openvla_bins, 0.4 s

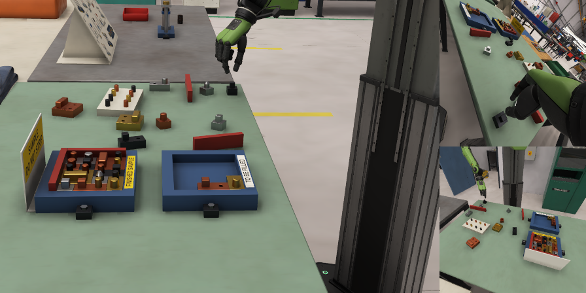R 34 -225 1739, -4 92 40, -73 24 -63, 8, tips 15 30 125, 15 63 126, 7 43 74, -10 40 66. Base. Camera 558, 4 -92 -39

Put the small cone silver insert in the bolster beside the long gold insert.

124 128 128 131 130 131 25 128 126 128 128 130 128 128 128 128 128 128 128 128 128 128
